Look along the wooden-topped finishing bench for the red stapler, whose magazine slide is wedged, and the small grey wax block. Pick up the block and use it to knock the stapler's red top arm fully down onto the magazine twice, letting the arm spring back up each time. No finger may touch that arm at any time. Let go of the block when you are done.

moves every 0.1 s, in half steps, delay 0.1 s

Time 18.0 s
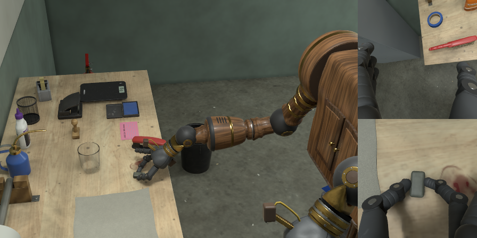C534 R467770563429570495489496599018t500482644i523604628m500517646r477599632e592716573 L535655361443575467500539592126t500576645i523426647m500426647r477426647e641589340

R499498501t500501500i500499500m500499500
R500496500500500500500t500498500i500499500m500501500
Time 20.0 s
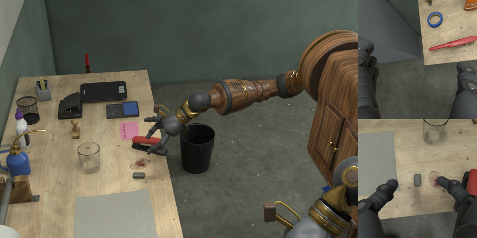C534 R476735565429570495489496599063t500459645i523602629m500540646r477602629e597695600 L535655362443575467500540592126t500576645i523426647m500426647r477426647e641589340

hold
hold
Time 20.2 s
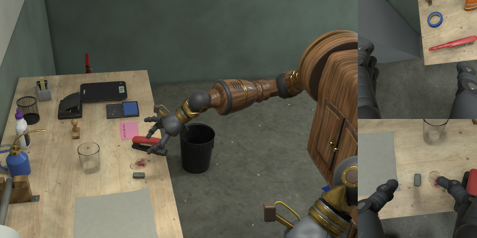C534 R476735565429570495489496599063t500459645i523602629m500540646r477603629e597695600 L535655361443575467500540592126t500576645i523426647m500426647r477426647e641589340

hold
hold
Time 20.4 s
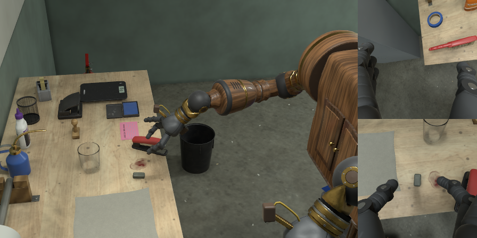C534 R476735565429570495489496599063t500459645i523602629m500540646r477602629e597695600 L535655361443576467500539592126t500576645i523426647m500426647r477426647e641589340

hold
hold
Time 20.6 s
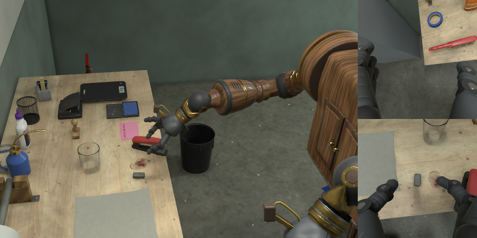C534 R476735565429570495489496599063t500459645i523602629m500540646r477602629e597695600 L535655361443575467500540592126t500576645i523426647m500426647r477426647e641589340

hold
hold
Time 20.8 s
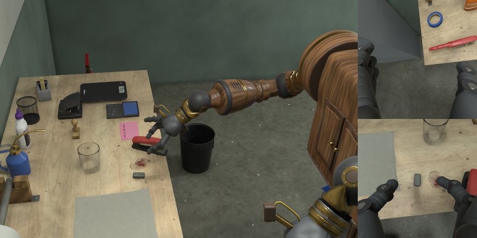C534 R476735565429570495489496599063t500459645i523602629m500540646r477602629e597695600 L535655361443576467500540592126t500576645i523426647m500426647r477426647e641589340

hold
hold
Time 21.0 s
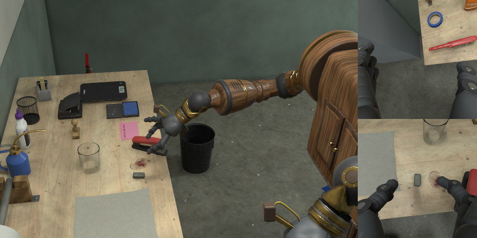C534 R476735565429570495489496599063t500459645i523602629m500540646r477602629e597695600 L535655361443576467500540592126t500576645i523426647m500426647r477426647e641589340

done
